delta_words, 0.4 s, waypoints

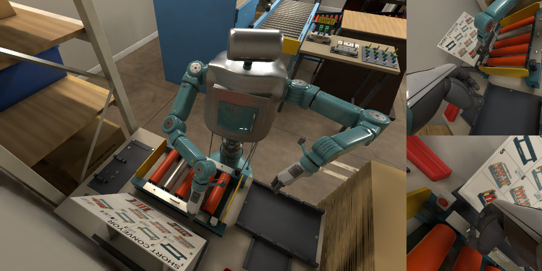R -24 856 296, -2 100 -1, -47 -1 -88, 3, tips 18 33 106, 18 59 107, 6 44 69. L 304 694 340, -1 100 0, 89 1 45, 20, tips 15 -29 125, 21 -64 125, 4 -64 125. Base. Camera 941, 1 76 65, 100 -1 0

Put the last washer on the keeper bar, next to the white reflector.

R right 1 down 11 tipaway 0 close 2t500500500i500499499m500500500 Lt500500500i500500500m500500500 B500500500
